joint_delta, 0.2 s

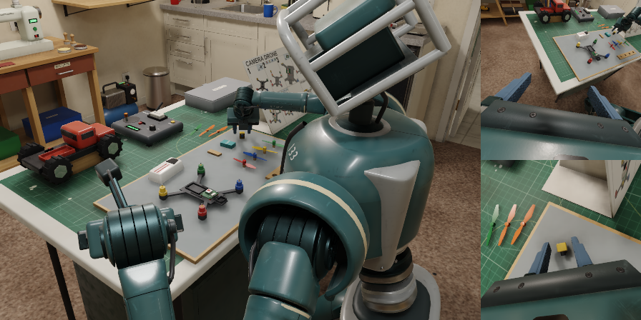R joints 57 65 -59 80 -138 78 76, 533 -569 45, 29 -51 -81, -87 -49 0, 41. L joints -8 57 58 143 -72 90 -2, 303 282 268, 59 -56 -58, -69 -72 -1, 110. Torso joints 326. Base. Camera -73 654 674, 39 -78 -48, -89 -45 1

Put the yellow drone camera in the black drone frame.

R510501477494504486507500 L500501500500500500500500 B500500500
